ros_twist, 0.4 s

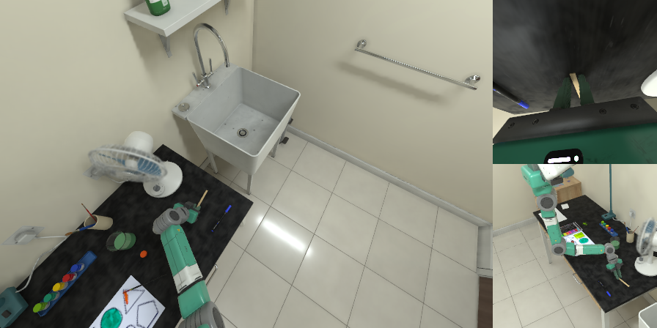R 241 333 15, 44 7 -90, -15 99 0, 16. Base. Camera 251 33 869, 36 23 -91, 55 -84 0

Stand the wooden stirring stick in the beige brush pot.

twist: {linear: {x: -0.005, y: 0.003, z: 0.038}, angular: {x: 0.00, y: 0.01, z: -0.01}}
gripper: {position: 0.000}
cmd_vel: {linear: {x: 0.000, y: 0.000}, angular: {z: 0.000}}
